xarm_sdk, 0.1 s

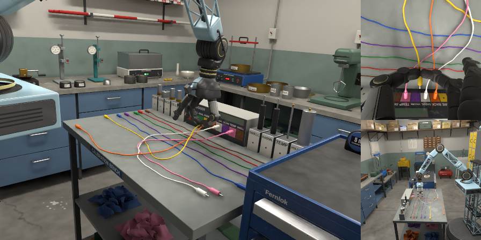R 685 -129 932, -4 5 -100, 16 99 5, 0, tips 0 -14 158, 30 106 171, 0 8 160, -30 106 171. Base. Camera -106 -686 1242, 74 61 -29, 65 -76 6
arm.set_servo_cartesian([685.1, -129.5, 932.2, 177.3, -2.5, 171.0])
arm.set_gripper_position(0)
arm.move_thumb(0.0, -13.8, 157.6)
arm.move_index(30.3, 106.2, 170.8)
arm.move_middle(0.0, 8.3, 160.0)
arm.move_ring(-30.3, 106.3, 170.7)
base.move(0.0, 0.0, 0.0)

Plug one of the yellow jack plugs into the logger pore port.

arm.set_servo_cartesian([707.3, -72.9, 926.1, 178.7, -4.0, 172.5])
arm.move_thumb(0.0, -11.6, 156.5)
arm.move_index(30.3, 108.7, 169.0)
arm.move_middle(0.0, 4.5, 158.1)
arm.move_ring(-30.3, 108.8, 169.0)
base.move(0.2, 0.0, 0.0)
